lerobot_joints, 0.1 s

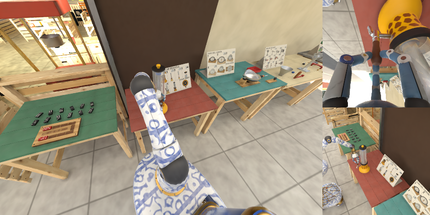R joints 7 50 -21 82 -14 48 36, 542 -300 206, -11 -43 -90, 69 -68 24, 22, tips 0 -19 145, 18 7 146, -17 9 146. Torso joints 571. Base. Camera 3 104 873, 54 -40 -74, -60 -80 0
{"j1.pos": 7.0, "j2.pos": 49.6, "j3.pos": -21.4, "j4.pos": 82.4, "j5.pos": -13.8, "j6.pos": 47.9, "j7.pos": 35.6, "grip.pos": 16, "thumb_x.pos": 0.0, "thumb_y.pos": -18.7, "thumb_z.pos": 145.1, "index_x.pos": 18.4, "index_y.pos": 7.4, "index_z.pos": 145.6, "middle_x.pos": -16.8, "middle_y.pos": 8.8, "middle_z.pos": 145.5, "t1.pos": 570.5, "forward.pos": 0.0, "left.pos": 0.0, "turn_left.pos": 0.0}

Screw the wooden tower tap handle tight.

{"j1.pos": 7.0, "j2.pos": 49.8, "j3.pos": -21.4, "j4.pos": 82.1, "j5.pos": -13.9, "j6.pos": 48.2, "j7.pos": 35.4, "grip.pos": 18, "thumb_x.pos": 0.0, "thumb_y.pos": -20.9, "thumb_z.pos": 144.8, "index_x.pos": 20.2, "index_y.pos": 9.0, "index_z.pos": 145.7, "middle_x.pos": -18.5, "middle_y.pos": 10.0, "middle_z.pos": 145.6, "t1.pos": 570.6, "forward.pos": 0.0, "left.pos": 0.0, "turn_left.pos": 0.0}
